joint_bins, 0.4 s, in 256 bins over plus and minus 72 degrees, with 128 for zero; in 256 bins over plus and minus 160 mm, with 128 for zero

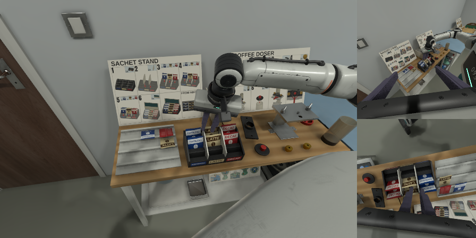R joints 70 74 -73 123 71 -87 92, 416 -350 141, 20 -10 -97, 68 73 6, 22. L joints 68 45 -12 135 -76 89 25, 333 82 463, 34 -78 -53, -90 -43 7, 128. Torso joints 398. Base. Camera 139 -44 571, 60 -39 -70, -54 -84 0

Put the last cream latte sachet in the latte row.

135 113 113 142 99 123 86 45 129 128 128 128 128 128 128 255 127 128 128 128
